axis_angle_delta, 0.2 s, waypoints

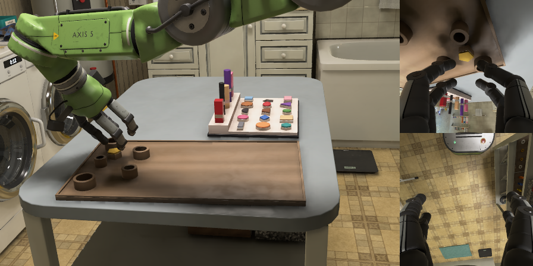R 388 -28 128, 0 0 -100, 0 100 0, 126, tips 18 -74 147, 18 74 147, -18 74 147, -18 -74 147. L 260 711 52, 50 -19 -85, 36 93 0, 33, tips 19 24 147, 18 -25 146, -18 -24 146, -18 25 147. Base. Camera -523 235 401, 87 33 -37, 34 -94 -5

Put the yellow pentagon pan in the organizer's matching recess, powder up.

right position: 0.0 0.0 -0.1
left position: 0.0 0.0 -0.7; rotation: 0.62 0.44 0.65 0.1; gripper: 3.3; thumb: 0.0 0.0 0.0; index: 0.0 0.0 0.0; middle: 0.0 0.0 0.0; ring: 0.0 -0.1 0.0
base: 0.0 0.0 0.0
